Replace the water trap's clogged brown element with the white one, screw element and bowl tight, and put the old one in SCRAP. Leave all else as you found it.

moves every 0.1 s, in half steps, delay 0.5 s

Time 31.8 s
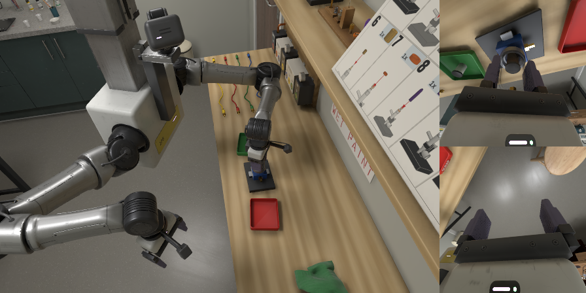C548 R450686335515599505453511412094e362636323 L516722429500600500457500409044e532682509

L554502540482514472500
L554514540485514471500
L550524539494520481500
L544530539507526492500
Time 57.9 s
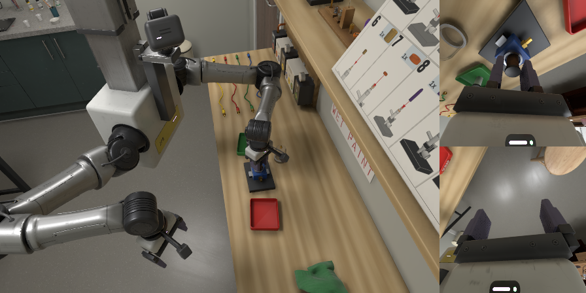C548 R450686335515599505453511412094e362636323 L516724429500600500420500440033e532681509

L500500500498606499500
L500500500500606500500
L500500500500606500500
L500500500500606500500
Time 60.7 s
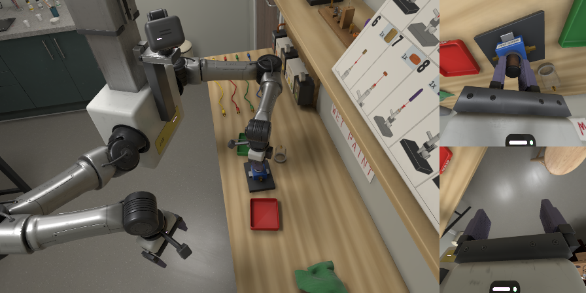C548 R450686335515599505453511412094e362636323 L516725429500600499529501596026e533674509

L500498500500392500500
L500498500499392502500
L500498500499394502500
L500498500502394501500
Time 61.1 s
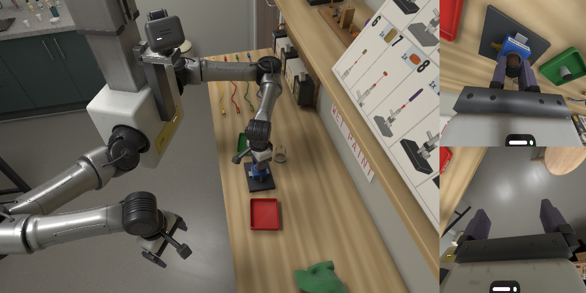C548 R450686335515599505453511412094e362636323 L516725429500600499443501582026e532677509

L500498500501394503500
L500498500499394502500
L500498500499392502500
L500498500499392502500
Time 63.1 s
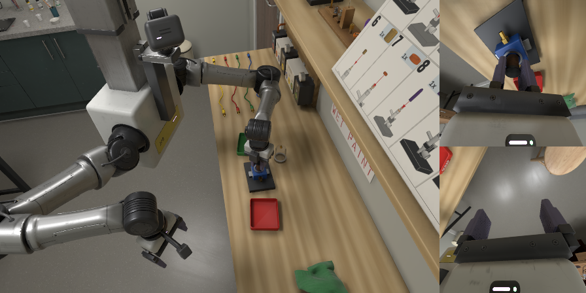C548 R450686335515599505453511412094e362636323 L516724429500600499585500448026e531686509

L506472447480506484500
L504484434475504481500
L504490427474504478500
L504496427477506481500
L504502429480508484500
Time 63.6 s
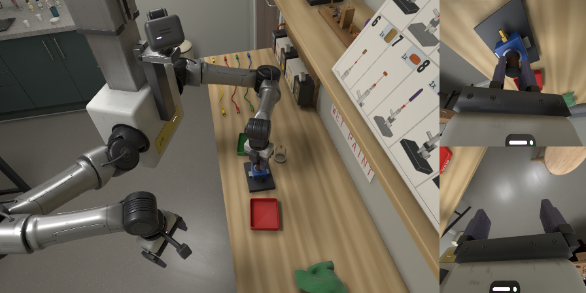C548 R450686336515599505453511412094e362636323 L517720427502600497584497446026e531684507

L501506430490510492500e492496451
L500512434505510504500e489490437
L499516438519508513500e481492421
L498522440526506518500e474498417
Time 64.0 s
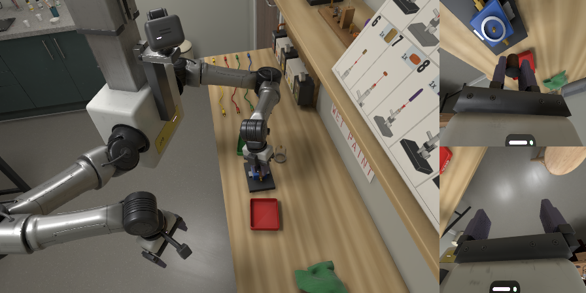C548 R450686335515599504453511412094e362636323 L517717415515597482581478446026e531684502

L498528446526506518500
L498536453526506518500
L497538465521506514500
L498534480513506507500
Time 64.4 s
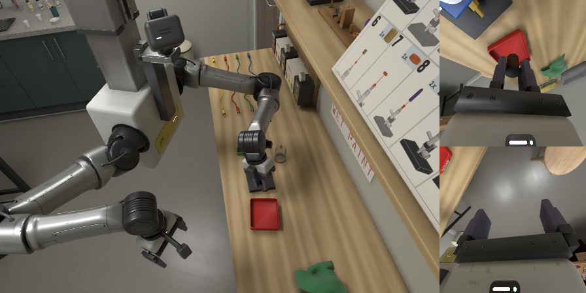C548 R450686336515599504453511412094e362636323 L518719398516596476576473441026e528683486

L500522494506504502500
L500510500
hold
hold
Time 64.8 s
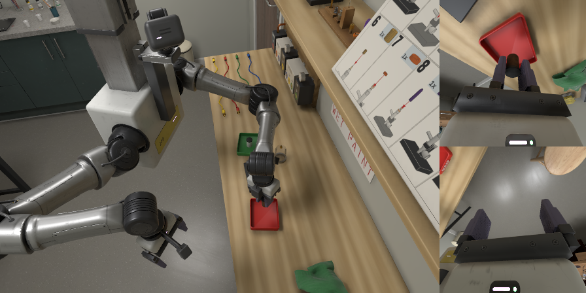C548 R450686335515599504453511412094e362636323 L517726387502600495575495434026e521684469

L500502500
L500518500
L500532500
L500532500
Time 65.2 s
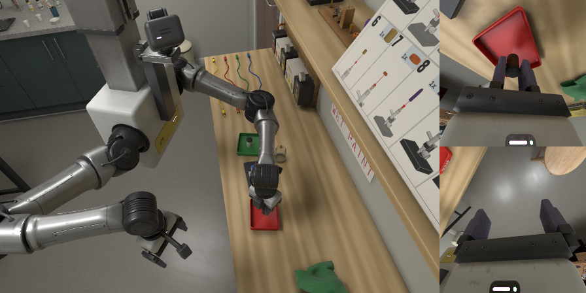C548 R450686336515599505453511412094e362636323 L517730385500600499573499432026e520685467

L500522500
L500510500
hold
hold
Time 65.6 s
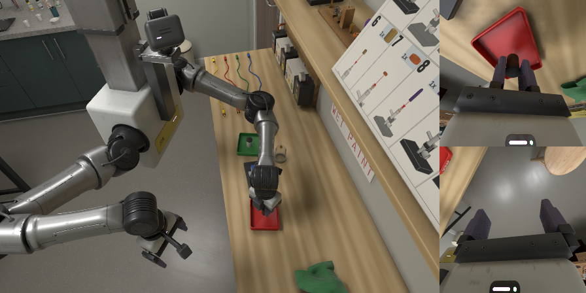C548 R450686335515599505453511412094e362636323 L517733385500600499573499432026e520686467

L500500500500500500519
hold
hold
hold
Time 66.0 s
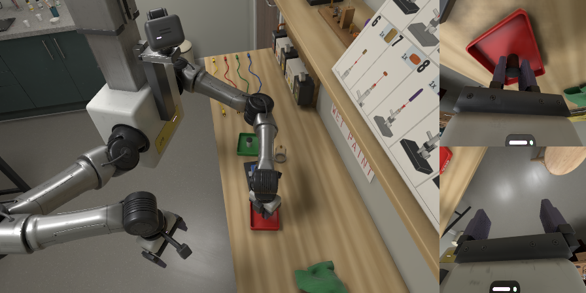C548 R450686335515599505453511412094e362636323 L517736385500600499573499432026e519689467

hold
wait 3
L499486502
L500460506498500499500
L500446530491502495500
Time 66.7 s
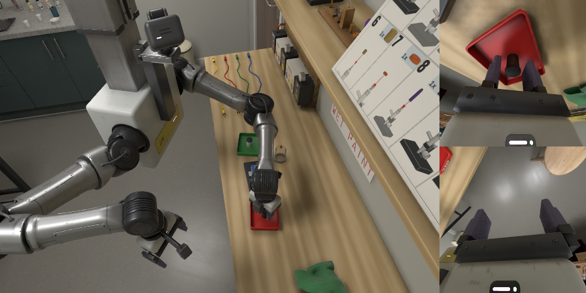C548 R450686335515599505453511412094e362636323 L517736385500600499573499432045e519689467

L498452565481502487500
L497464592476502483500
L495474604475502481500
L493480604478502479517
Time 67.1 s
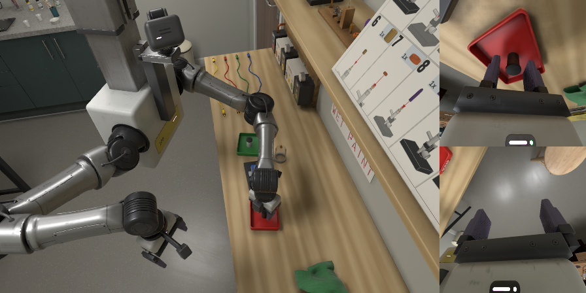C548 R450686335515599505453511412094e362636323 L517734385500600499573499432045e519688467

L492488605483502481500
L492492607491502488500
L492496612500502494500
L492500614508502496500
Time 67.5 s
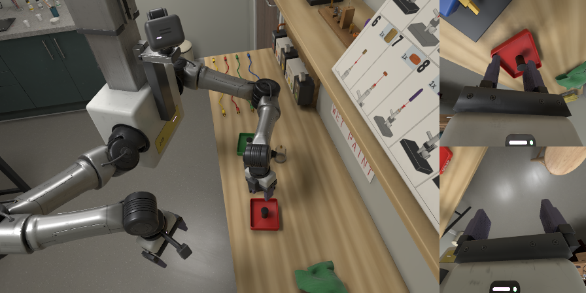C548 R450686336515599505453511412094e362636323 L517724400510598485571482432045e527685484

L490502613513502500500e494488600
L490506613516502508500e489484598
L489510615522502516500e483486591
L486514612524502521500e478492588
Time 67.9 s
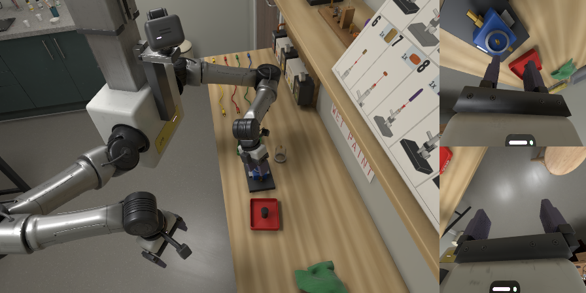C548 R450686335515599505453511412094e362636323 L515721426522594474567466434054e531685515

L486518605525502526500e474494584
L488522589521502524500
L491526562513502517500
L494522534507502509500
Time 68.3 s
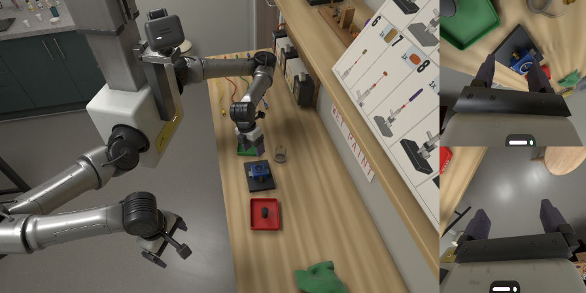C548 R450686335515599505453511412094e362636323 L513722448519597482567474430062e530683531

L498512512
L502504501
hold
hold
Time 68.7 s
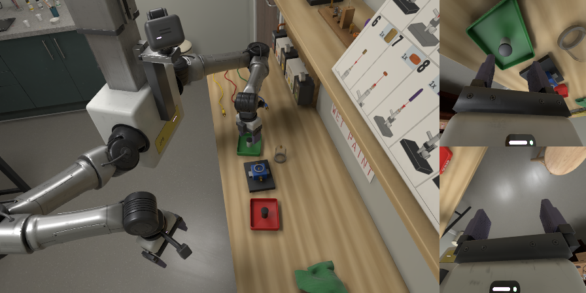C548 R450686336515599505453511412094e362636323 L510726468503600498568496427062e525681548

hold
L502522501500500500480
L502542501
L500542500501500503500
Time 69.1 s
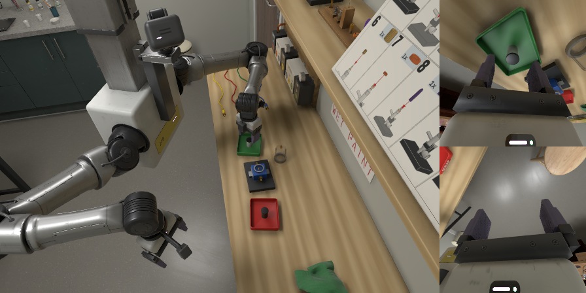C548 R450686335515599505453511412094e362636323 L510728471500600500568500426062e523683552

L498530499
L500514500
hold
hold
L500500500500500500460
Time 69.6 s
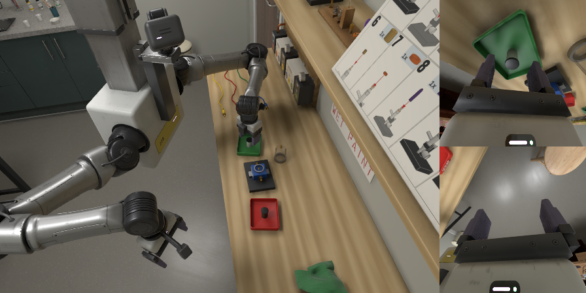C548 R450686335515599505453511412094e362636323 L510734471500600500568500426054e522686552

L500500500500500500460
L500500500500500500460
hold
hold
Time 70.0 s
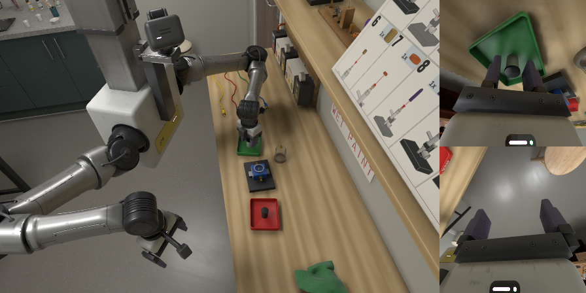C548 R450686335515599505453511412094e362636323 L510737471499600500568501426042e522687552

L500500500500500500464
hold
hold
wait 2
L501474498499496497500
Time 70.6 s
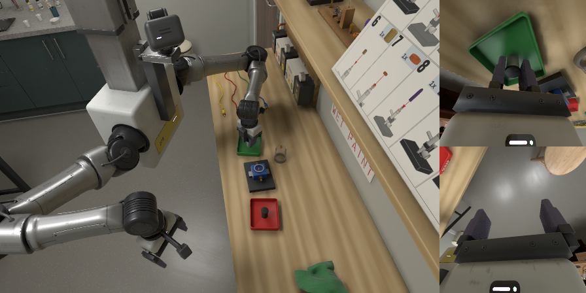C548 R450686335515599505453511412094e362636323 L510737471499600500568501426026e522687552

L501446496498494495500
L507420487492492487500e510456495
L509406475485492478500e512448489
L511402462481494474500e516450478
L514408450481494476500e519454464
L513420434481492483500e522460444
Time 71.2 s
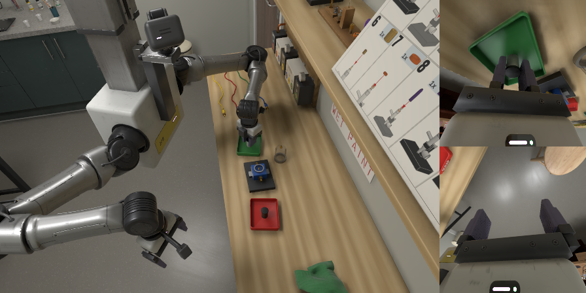C548 R450686335515599505453511412094e362636323 L510733471500600500569499428026e523685552

L513432422482488490500
L512456411491488501500
L512480405498488512500
L512514407508490520500
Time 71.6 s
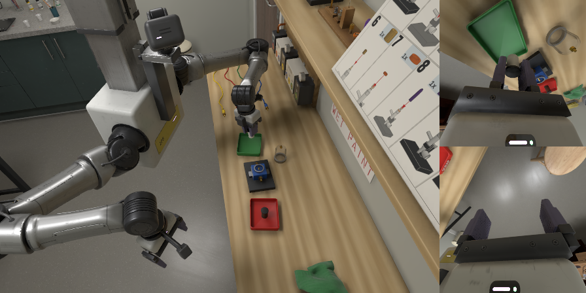C548 R450686336515599505453511412094e362636323 L512713465517598489571480432026e526674547

L508544416515492524500
L505566438519494524500
L501576460520494522500
L500568481516494516500
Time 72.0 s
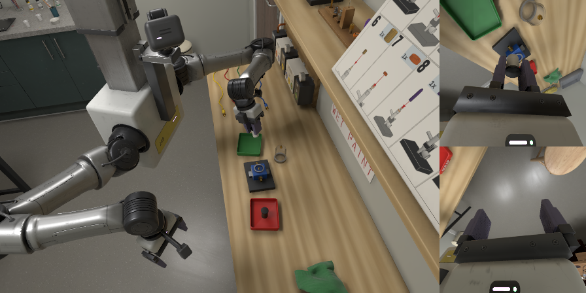C548 R450686336515599504453511412094e362636323 L514701450523596482574471440026e530669534

L498550493508494507500
L501526498
L500510500500498500500
hold
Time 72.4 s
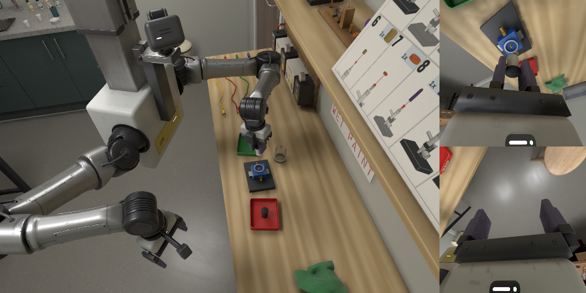C548 R450686335515599504453511412094e362636323 L516711431505600494582492444026e533676511

hold
hold
L500508500
L500514500
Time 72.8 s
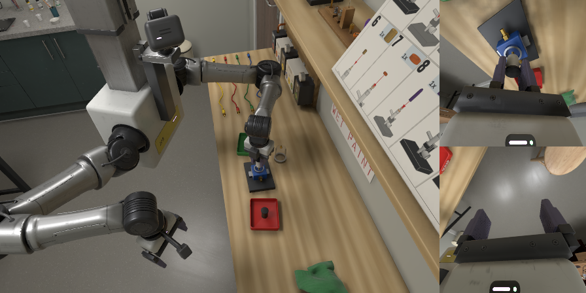C548 R450686335515599505453511412094e362636323 L516720429500600500584500446026e532680509

L500516500
L500514500
L500512500
L500510500
L500508500e500498500
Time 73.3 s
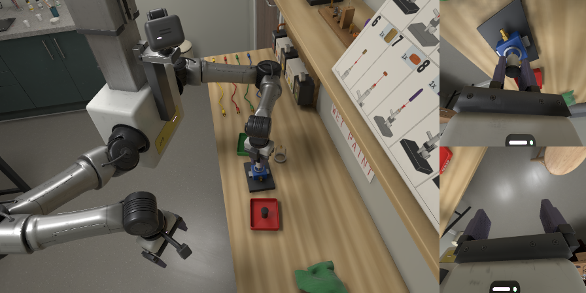C548 R450686335515599505453511412094e362636323 L516720429500600500585500447026e532681509

L500504500500508500500e501492498
L500502500500546500500
L500502500500586500500
L500502500500604500500
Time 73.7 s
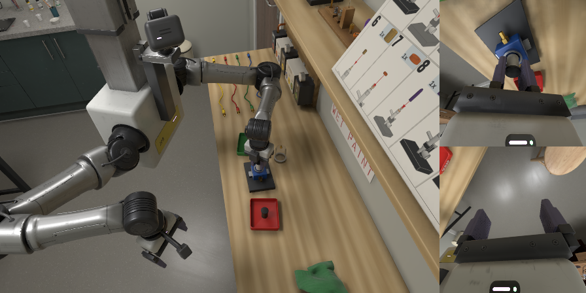C548 R450686335515599505453511412094e362636323 L516723429500600500585500447026e532682509

L500502500500608500500
L500502500500610500500
L500502500500610500500
L500502500500610500500
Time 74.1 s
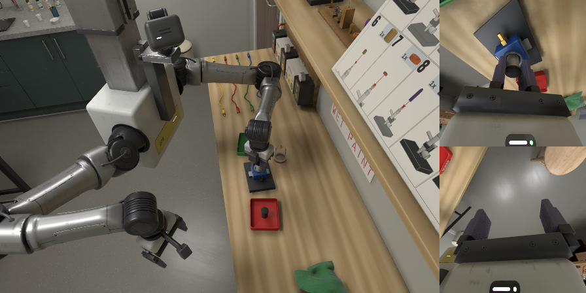C548 R450686335515599505453511412094e362636323 L516724429500600500576500435026e532681509

L500502500500610500500
L500502500500608500500
L500502500500608500500
L500502500499610502500
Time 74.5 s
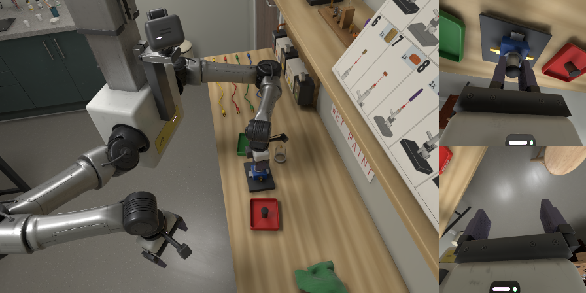C548 R450686335515599505453511412094e362636323 L516724429500600500496500400026e532679509

L500502500499610502500
L500502500500610500500e501490498
L500502500500608500500
L500502500499608502500
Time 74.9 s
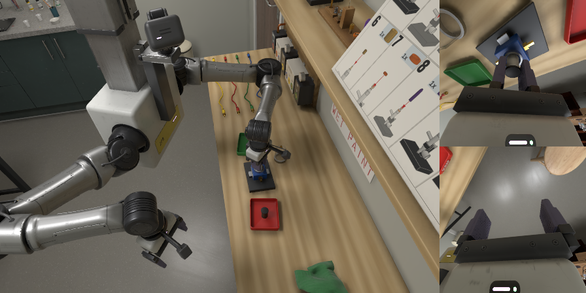C548 R450686335515599505453511412094e362636323 L516724429500600500432500427026e532678509

L500502500499610502500
L500502500500610500500
L500502500500608500500
L500502500499608502500
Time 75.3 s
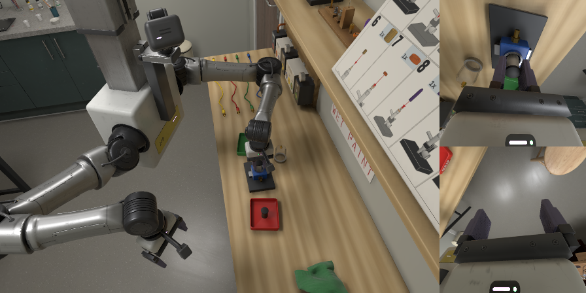C548 R450686335515599505453511412094e362636323 L516724429500600500400500501026e532676509

L500502500499610502500e501490503
L500502500500610500500
L500502500500610500500
L500502500500610500500
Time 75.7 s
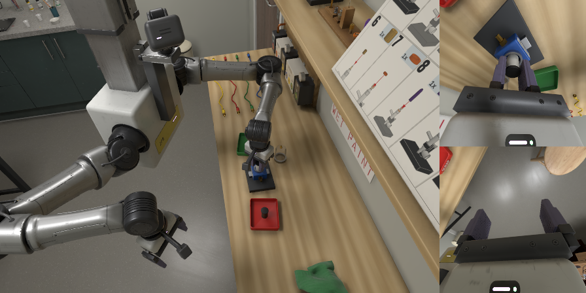C548 R450686335515599505453511412094e362636323 L516725429500600500440500580026e533675509

L500502500500608500500
L500502500500608500500
L500502500500610500500
L500502500500610500500
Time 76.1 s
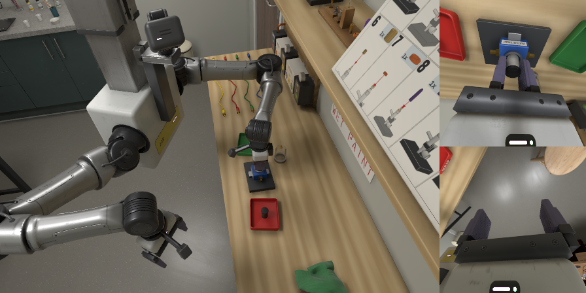C548 R450686335515599505453511412094e362636323 L516725429500600500517500598026e533673509

L500502500500602500500e500494500
L500502500499564502500
hold
hold
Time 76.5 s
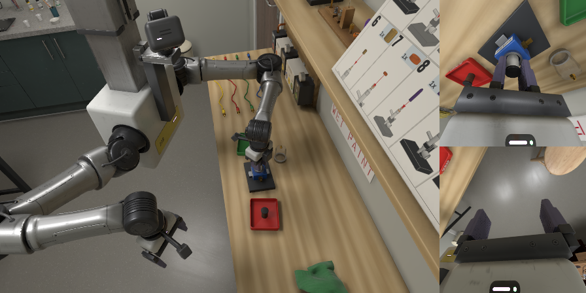C548 R450686335515599505453511412094e362636323 L516725429500600500578500563026e533673509

L500502500500500500500
hold
L500502500500500500510
L500502500500498500507
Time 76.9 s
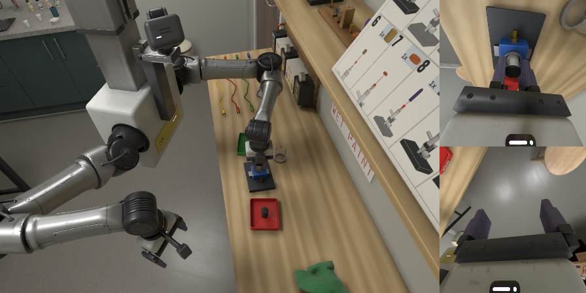C548 R450686335515599505453511412094e362635323 L516725429500600500600500499026e533672509

hold
hold
hold
hold
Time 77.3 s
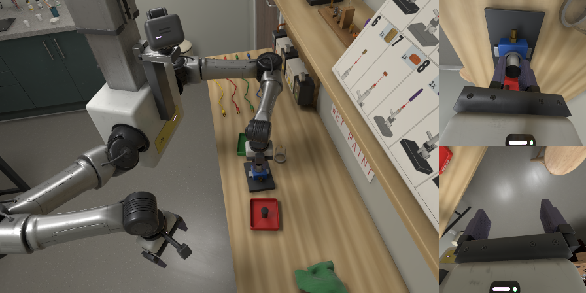C548 R450686335515599505453511412094e362635323 L516725429500600500600500498026e533672509

L500498500500492500500
L500498500500454500500
L500500500500414500500
L500500500500396500500
L500500500500392500500e500500500
